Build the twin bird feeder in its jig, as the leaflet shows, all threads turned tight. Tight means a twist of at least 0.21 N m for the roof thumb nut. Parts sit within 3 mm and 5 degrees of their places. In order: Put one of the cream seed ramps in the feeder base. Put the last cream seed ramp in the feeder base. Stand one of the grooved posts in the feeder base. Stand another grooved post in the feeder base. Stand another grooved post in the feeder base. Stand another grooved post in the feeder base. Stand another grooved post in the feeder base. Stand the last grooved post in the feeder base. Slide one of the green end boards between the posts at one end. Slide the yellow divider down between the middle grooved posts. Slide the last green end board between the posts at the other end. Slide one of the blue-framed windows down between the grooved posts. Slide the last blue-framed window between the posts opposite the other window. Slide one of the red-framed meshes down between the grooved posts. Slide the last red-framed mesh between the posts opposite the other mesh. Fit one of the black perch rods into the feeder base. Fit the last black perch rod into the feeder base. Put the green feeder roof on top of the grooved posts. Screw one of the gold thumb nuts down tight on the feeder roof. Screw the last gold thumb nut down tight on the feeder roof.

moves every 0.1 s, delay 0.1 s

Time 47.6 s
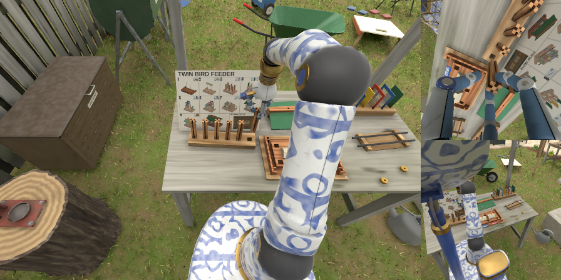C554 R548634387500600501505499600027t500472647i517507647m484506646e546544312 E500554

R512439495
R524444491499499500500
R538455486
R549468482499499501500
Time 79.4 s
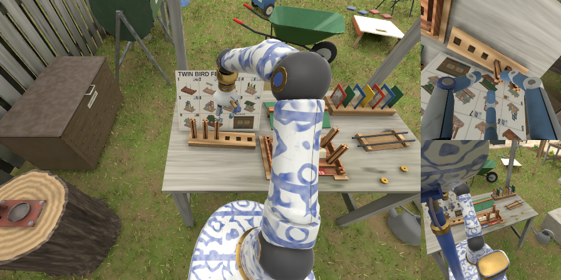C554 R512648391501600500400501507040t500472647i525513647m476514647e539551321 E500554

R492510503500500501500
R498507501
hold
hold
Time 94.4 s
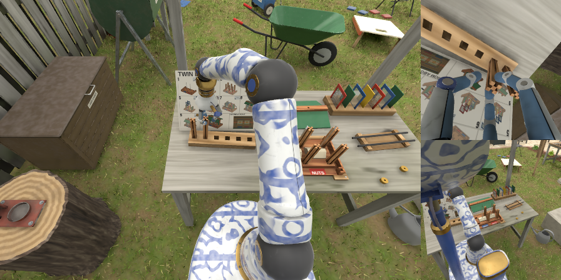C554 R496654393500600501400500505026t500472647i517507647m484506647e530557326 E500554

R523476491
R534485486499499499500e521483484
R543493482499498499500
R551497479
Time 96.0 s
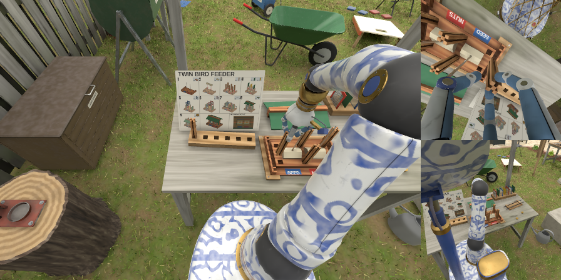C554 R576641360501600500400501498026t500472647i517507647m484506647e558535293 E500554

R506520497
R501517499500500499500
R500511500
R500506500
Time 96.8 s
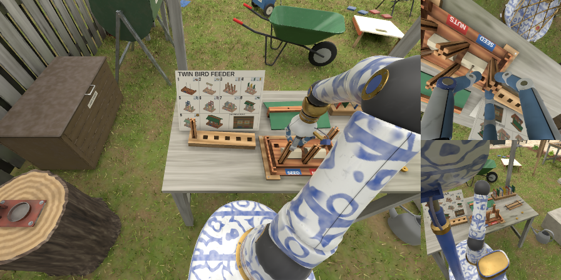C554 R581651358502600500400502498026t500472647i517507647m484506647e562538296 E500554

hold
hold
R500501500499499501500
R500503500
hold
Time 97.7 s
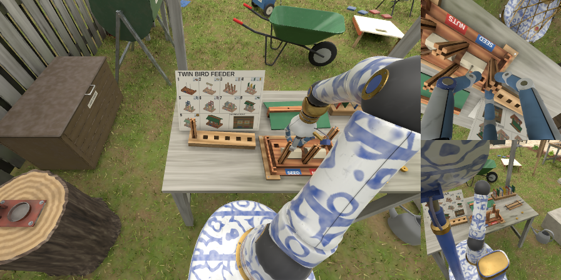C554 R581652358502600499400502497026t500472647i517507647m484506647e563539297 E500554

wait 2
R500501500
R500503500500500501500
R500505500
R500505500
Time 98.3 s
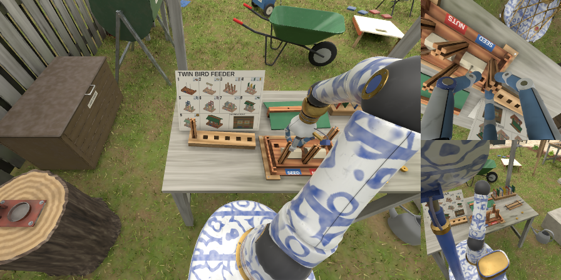C554 R581653358501600499400501497026t500472647i517507647m484506647e563539297 E500554

R500507500
R500508500
R500508500
R500508500
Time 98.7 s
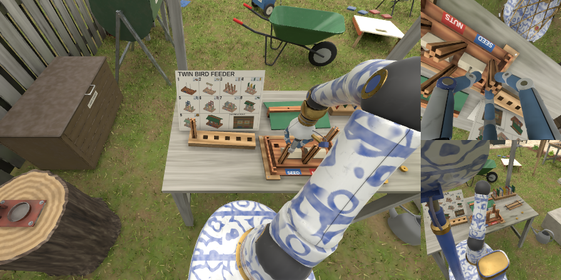C554 R581656358501600499400501497026t500472647i517507647m484506647e564540298 E500554

hold
hold
hold
R500500500
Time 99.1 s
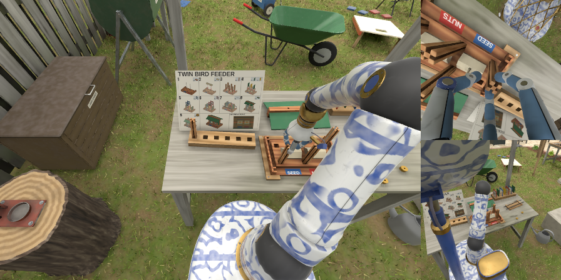C554 R580658358501600499400501497027t500472647i517507647m484506647e565541300 E500554

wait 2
Ri495499498m505500498
Ri499500500m501500500
Rt500499500i501501500m499501500
Rt500498500i501501500m499501500
Rt500497500i502501500m498501500
Rt500496500i502502500m498502500
Ri506505499m494505499
R500499500t500499500i506506499m493506499
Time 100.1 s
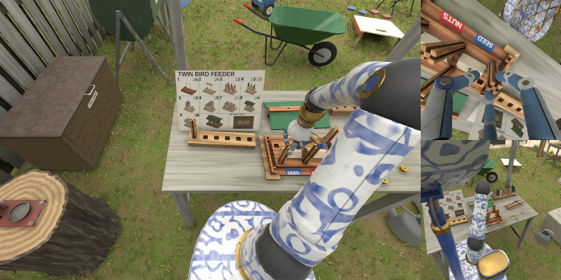C554 R580658358501600499400501497033t500468647i520508648m481507647e565541300 E500554

R500494500t500502500i504505499m495506499
R500487500t500504500
R497477501t500504500
R493470502
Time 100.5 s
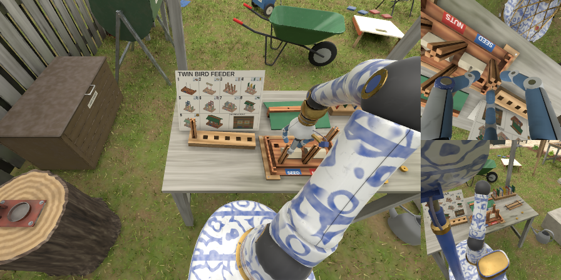C554 R580654358501600499400501497041t500470647i524514647m476514646e564540298 E500554

R482476506
R470488511
R458497517500501500500
R450501520500502500500
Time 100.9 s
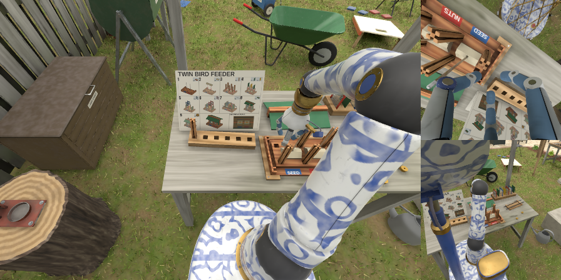C554 R570645361501600499400501497040t500472647i524514646m475514646e559537295 E500554

R445503521500502501500
R442504521500502501500
R441504522500502501500
R441504522
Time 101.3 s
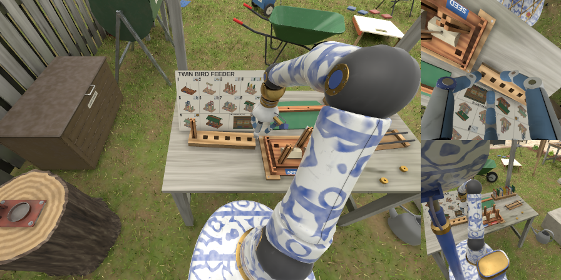C554 R545647371501600499400501500040t500472647i524514646m475514646e552539302 E500554

R442504522501501501500
R442504522501502501500
R441504522501502501500
R441504522501502500500
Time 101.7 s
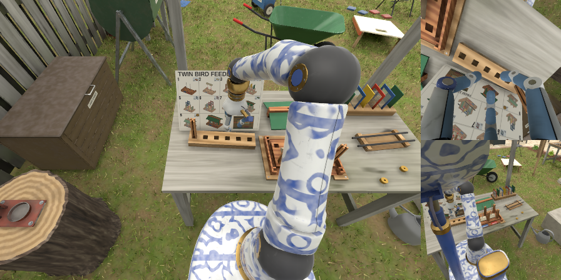C554 R519649381500600499400500503040t500472647i524514646m475514646e543544313 E500554

R442504522501502500500
R443504521
R449503519501501501500
R457502516501501501500
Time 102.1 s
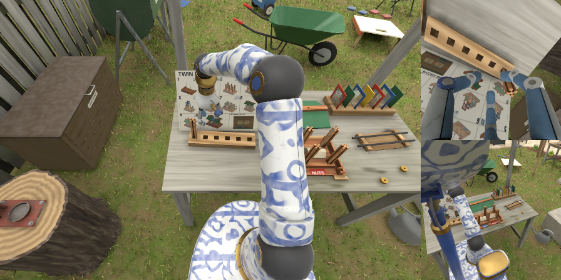C554 R494650390501600499400501506040t500472647i524514646m475514646e530554324 E500554

R469501511501501501500
R482501507
R492501504
R498500501
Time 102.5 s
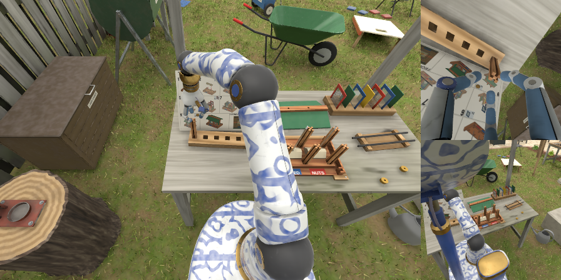C554 R482651394500600500400500507040t500472647i524514646m475514646e522562329 E500554

hold
hold
hold
R500500500
hold
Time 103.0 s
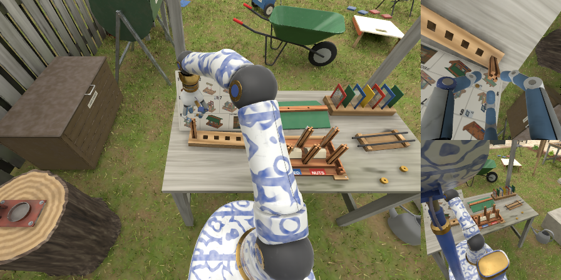C554 R481651395500600500400500507040t500472647i524514646m475514646e522562329 E500554

hold
R501504499
R502509499500499500500
R502514499
R501517499500499500500
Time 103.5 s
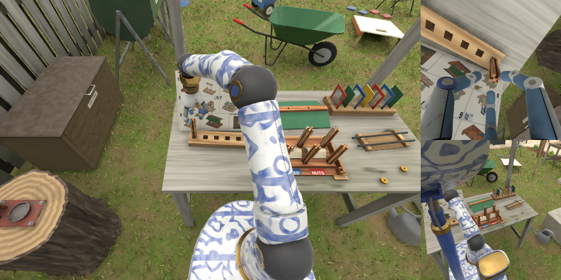C554 R482654394500600500400500506040t500472647i524514646m475514646e522562329 E500554

R501515499
R500511499
R500506499
hold
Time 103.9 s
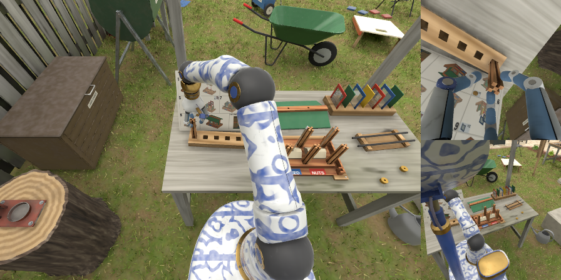C554 R482660394500600500400500505040t500472647i524514646m475514646e522565331 E500554

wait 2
Ri494497501m506497501
Ri492496500m507496500
Ri492495499m508496500
Ri491494498m509495498
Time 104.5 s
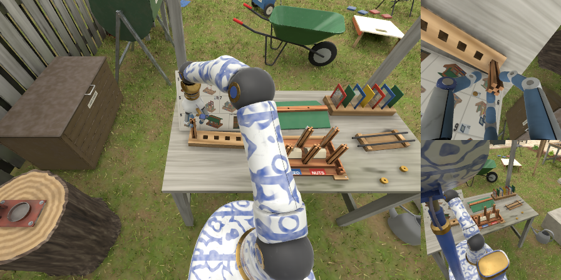C554 R482660394500600500400500505035t500472647i521512647m479512647e522565331 E500554

Ri491494497m509495498
Ri490495497m510495497
Ri491498497m509497497
Rm508499497
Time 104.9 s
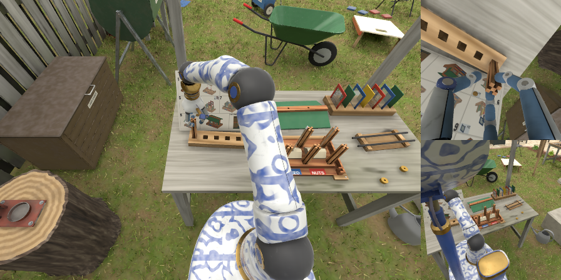C554 R482660394500600500400500505027t500472647i517507647m483507647e522565331 E500554

hold
hold
R500493500
R501485500
R502475500
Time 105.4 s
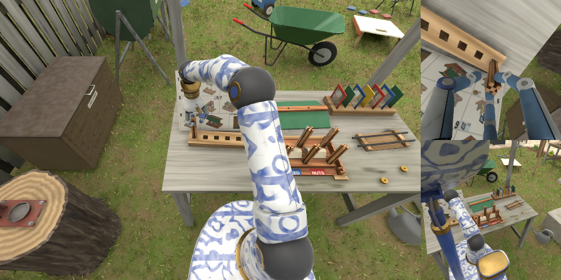C554 R482658394500600500400500505027t500472647i517506647m483507647e522564330 E500554

R504469499
R514471497
R528478496
R542487494
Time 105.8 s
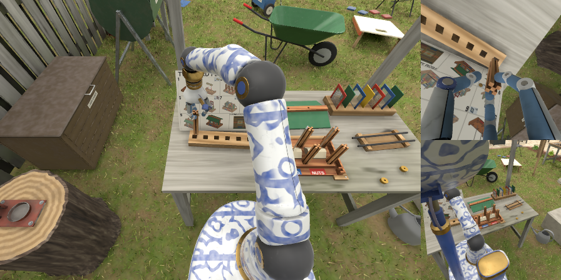C554 R487646393500600500400500505027t500472647i517506647m483507647e525559327 E500554

R552494493
R559497491500499499500
R563497491
R564497491
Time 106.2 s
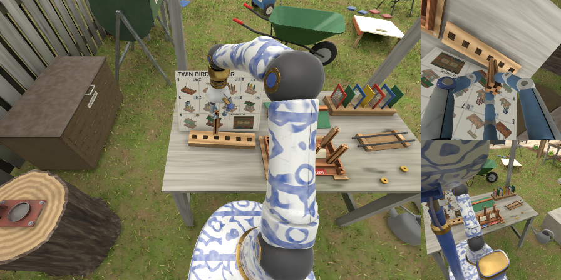C554 R510643390500600501400500504027t500472647i517506647m483507647e536550320 E500554

R564497491
R564497490500499499500
R564497490
R564497491
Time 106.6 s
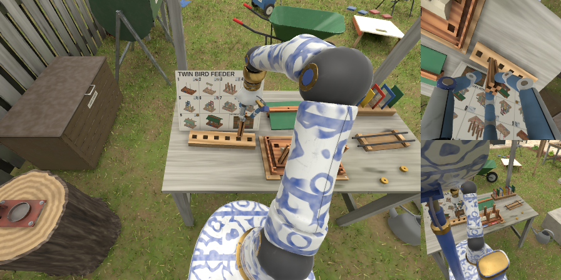C554 R539642386501600501400500504027t500472647i517506647m483507647e548545313 E500554

R563497491499499499500
R561497491
R558498491500500499500
R548504493
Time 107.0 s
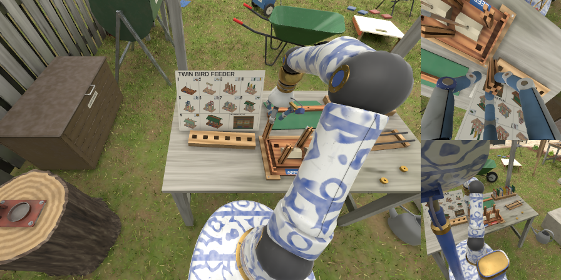C554 R567641382501600501400501503027t500472647i517506647m483507647e558544308 E500554

R536512495500499499500
R520518497
R508521498
R502518499
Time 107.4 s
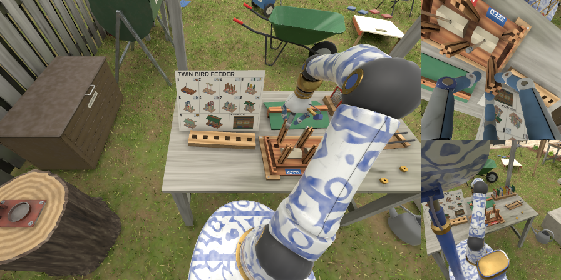C554 R580647380501600501400501502027t500472647i517506647m483507647e565546308 E500554

R500513500
hold
R499501500
hold
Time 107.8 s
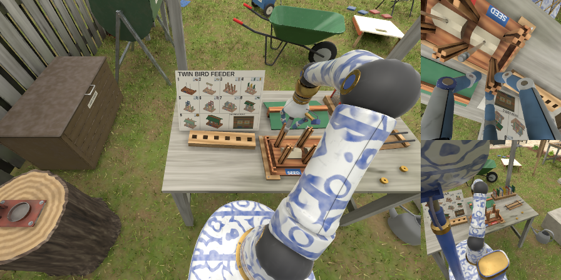C554 R580651380502600501400502502027t500472647i517506647m483507647e566548310 E500554

R500500500
hold
hold
hold
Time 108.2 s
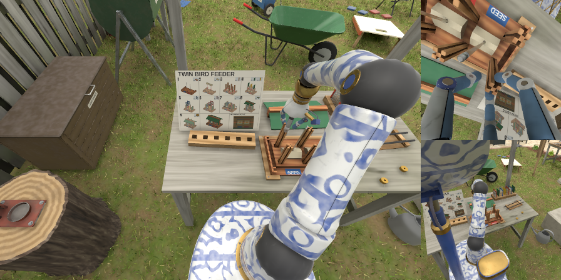C554 R580652380502600501400502502027t500472647i517506647m483507647e566548310 E500554

R500502500500501500500
R500505500
R500507500500501501500
R500507500
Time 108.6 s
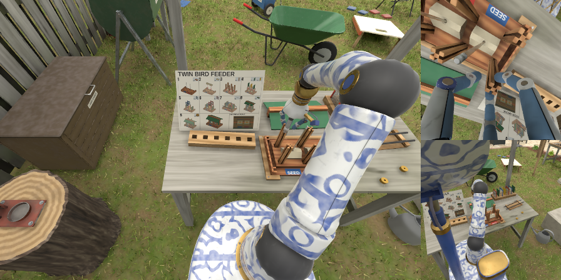C554 R580653380502600501400502503027t500472647i517506647m483507647e566548311 E500554

R500507500
R500508500
R500509500
R500509500
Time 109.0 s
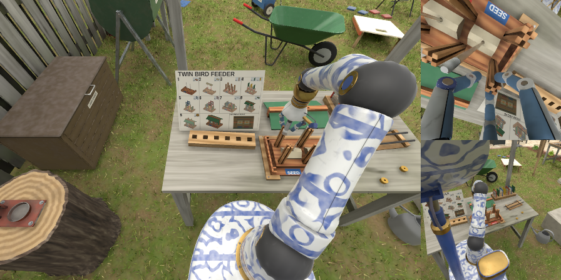C554 R580657380501600501400501503027t500472647i517506647m483507647e567550312 E500554

R500506500
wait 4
Ri496500499m504500499
Ri499500500m501500500
Rt500499500i501501500m499500500
Rt500498500i501501500m499501500
Rt500497500i502502500m498502500
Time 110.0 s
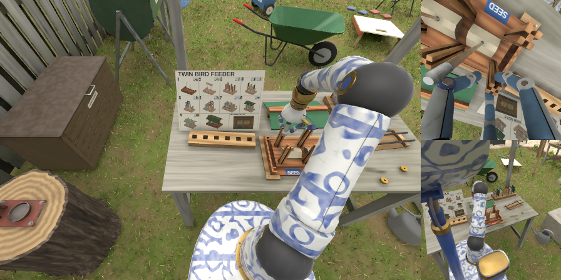C554 R580659380501600501400501503029t500472647i518507647m482507647e567551313 E500554

Rt500496500i502502500m498502500
Rt500498500i503502500m497502500
Rt500501500i506505500m494504500
R500499500t500503500m495505500
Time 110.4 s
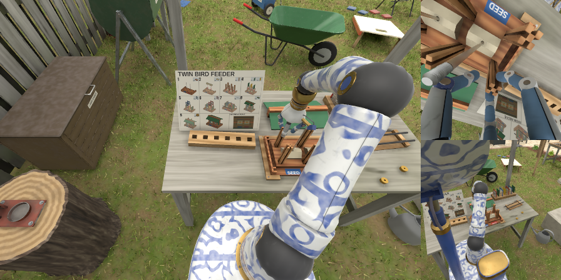C554 R580659380501600501400501503035t500468647i520509647m480509647e567551313 E500554

R500494500t500504500i503504500m497504500
R500487500
R500476500t500501500
R500464499i500501500
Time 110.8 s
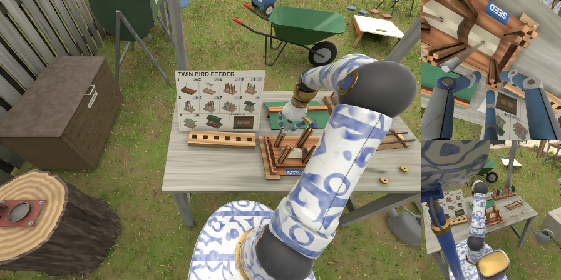C554 R580655380501600501400501503039t500472647i524513647m476513647e567550312 E500554

R500457499
R500457500500500500500
R500467500
R500479500
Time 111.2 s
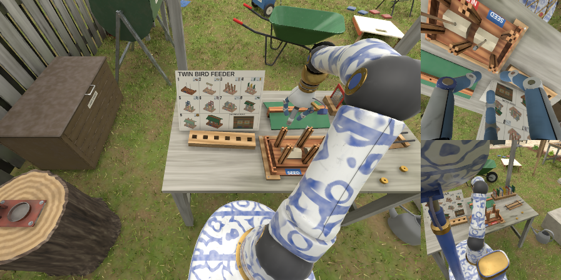C554 R580637380501600501400501503040t500472647i524514647m476513647e564544306 E500554

R500490501
R500497500
hold
hold
hold
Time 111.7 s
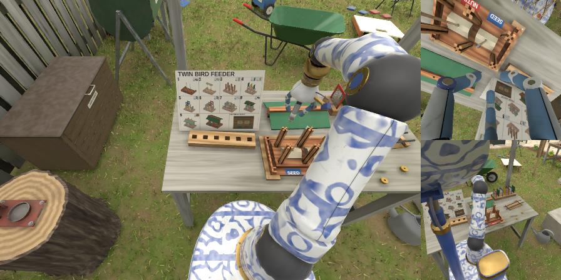C554 R580633380501600501400501503040t500472647i524514647m476513647e563543304 E500554

B501497500
B502492500
B503486500
B505480500
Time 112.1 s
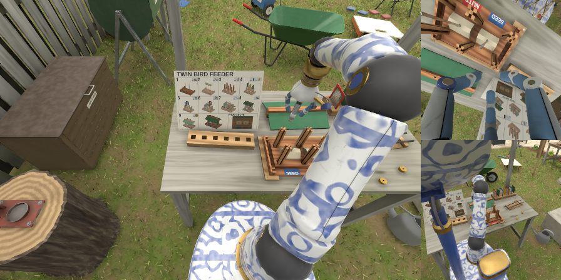C554 R580633380501600501400501503040t500472647i524514647m476513647e562543304 E500554

B507473500
B508468500
B509462500
B510457500
